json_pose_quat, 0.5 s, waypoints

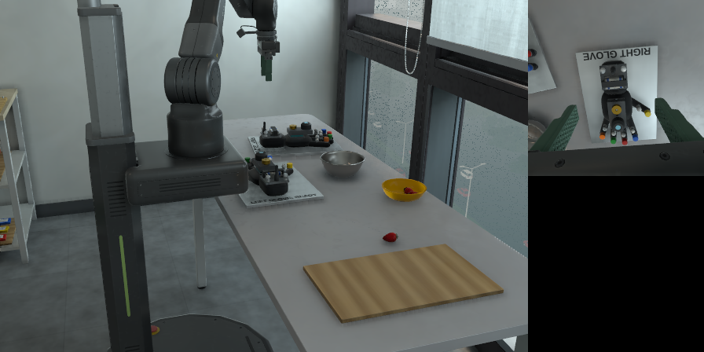R 393 479 268, 0 0 -100, 13 99 0, 90. Base. Camera -165 -1411 637, 26 90 -35, 96 -28 0
{"arm": {"position": [0.393, 0.479, 0.268], "rotation": [0.000, -0.066, -0.998, 0.000], "gripper": 0.090}, "base": [0.000, 0.000, 0.000]}

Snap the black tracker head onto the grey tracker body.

{"done": true}
